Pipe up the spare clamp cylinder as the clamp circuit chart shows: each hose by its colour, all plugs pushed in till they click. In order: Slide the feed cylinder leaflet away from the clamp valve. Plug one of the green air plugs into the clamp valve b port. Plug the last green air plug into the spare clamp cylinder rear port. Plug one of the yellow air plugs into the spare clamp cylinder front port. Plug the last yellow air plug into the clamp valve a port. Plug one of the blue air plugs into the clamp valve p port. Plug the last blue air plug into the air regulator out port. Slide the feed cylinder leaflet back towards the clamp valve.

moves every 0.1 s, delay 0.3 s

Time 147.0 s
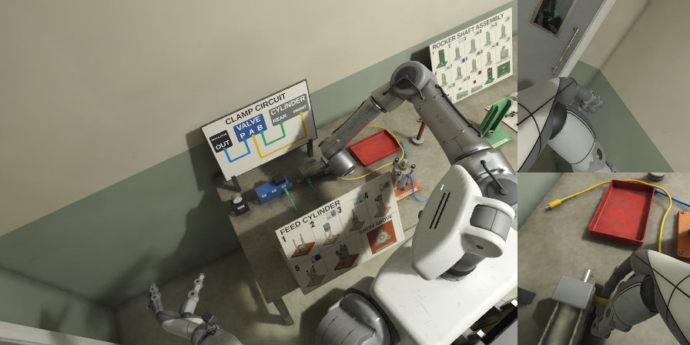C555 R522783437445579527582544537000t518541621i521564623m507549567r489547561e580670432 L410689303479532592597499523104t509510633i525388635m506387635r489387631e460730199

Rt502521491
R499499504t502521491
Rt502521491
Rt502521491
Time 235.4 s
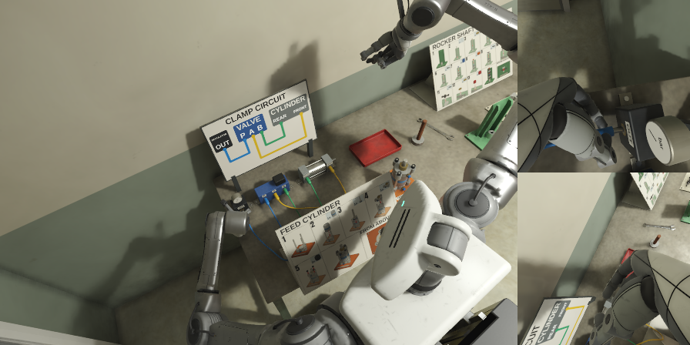C555 R548662453419558507554571545013t516530622i518571623m507547580r489543571e645647401 L432784393531561573561429534000t518460621i519438623m507452568r489453560e415743282

L499495499t502479491
L499497501t502479491
Lt502479491
L500501501t502479491
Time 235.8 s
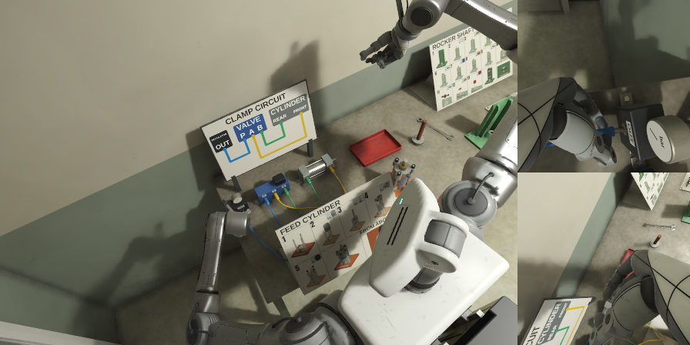C555 R548662454419558507554571545013t516530622i518571623m507547580r489543571e646647401 L432783393530561574562429533000t518460622i520438623m507452568r489453560e414743281

L500501500t502479491
L500501500t502479491
L500502499t502479491
Lt502479490
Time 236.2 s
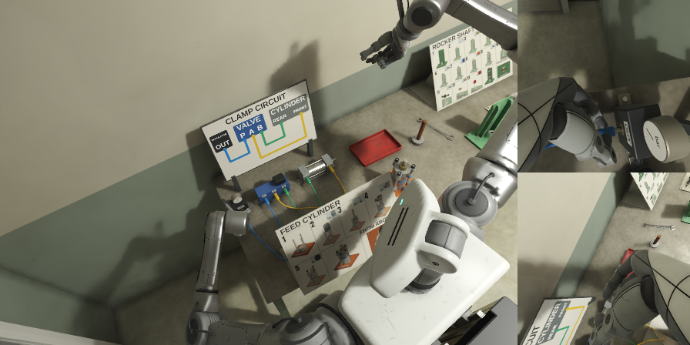C555 R548662453419558507554571545013t516530622i518571623m507547580r489543571e646647401 L432783394530560574562429533000t518460622i520438623m507452568r489453560e415743282

L500502500t502479490
L500502500t502479490
L500502500t502479490i503520488
L500503500t502478491
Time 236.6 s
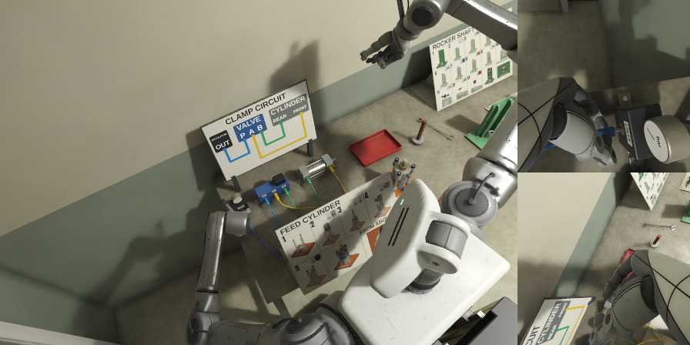C555 R548662453419558507554571545013t516530622i518571623m507547580r489543571e646647401 L432783394530560574562429533000t518461622i520438623m507452568r489453560e415743282

Lt502478491
L500502500t503478491
L500502500t503478491
Lt503478491
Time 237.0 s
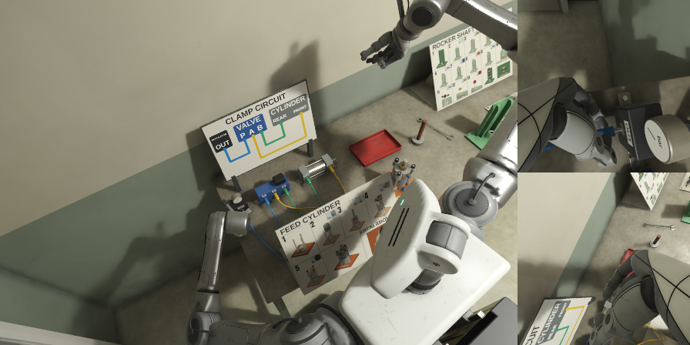C555 R548662453419558507554571545013t516530622i518571623m507547580r489543571e645647401 L432784394530560574562429533000t518461621i521438623m507452568r489453560e415743282

L499500501t503478491
L498498501t503478491
L497497502t503478491
L497497503t503478491
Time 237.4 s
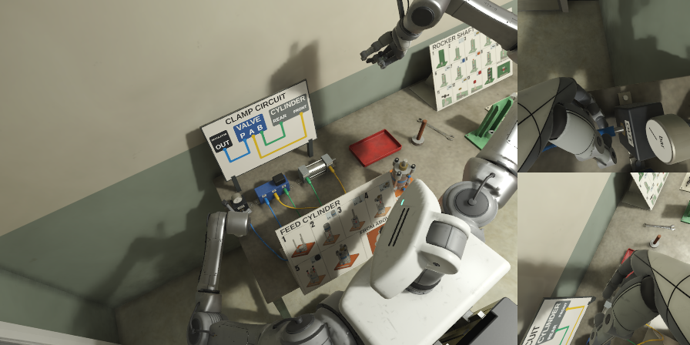C555 R548662453419558507554571545013t516530622i518571623m507547580r489543571e645647401 L432784394530560574562429533000t518461621i521438623m507452568r489453560e415743282

L497497503t503478491
Lt503478490
L498499502
hold
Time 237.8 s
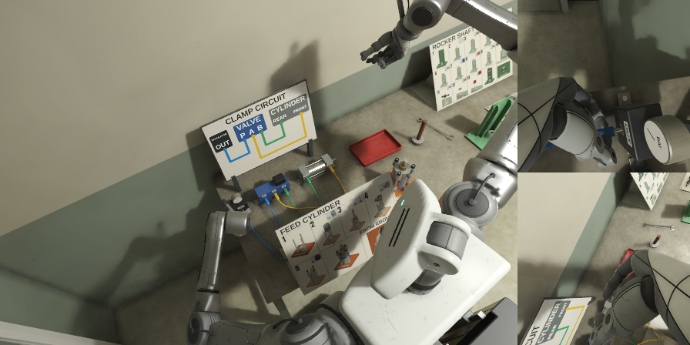C555 R548662453419558507554571545013t516530622i518571623m507547580r489543571e645647401 L432784394530560574562429533000t518461622i521438623m507452568r489453560e415743282

hold
L498499504
L497499506
L495499507
L495500507
